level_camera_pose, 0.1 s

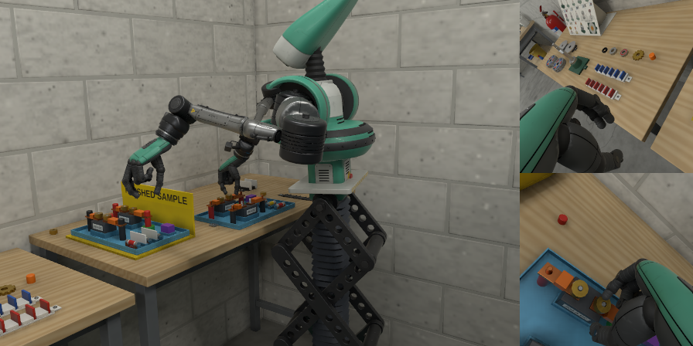R -118 414 1700, 7 100 -7, -80 9 59, 21, tips 15 21 124, 16 70 125, 6 44 74, -10 41 66, -21 39 60. L -290 280 1177, 0 100 0, 92 0 38, 36, tips 15 -21 125, 23 -72 126, 7 -72 126, -10 -40 66, -22 -39 59. Base. Camera 502, -1 20 98, 100 3 0
R471603675507600493420509559021t500500500i500500500m500500500r500500500l500500500 L428570544500600500592500538036t500500500i500500500m500500500r500500500l500500500 B500500500

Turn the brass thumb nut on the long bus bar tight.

R471605675504599490462510592022i498504501r500500499 L428570545500600500592500538036r500500499
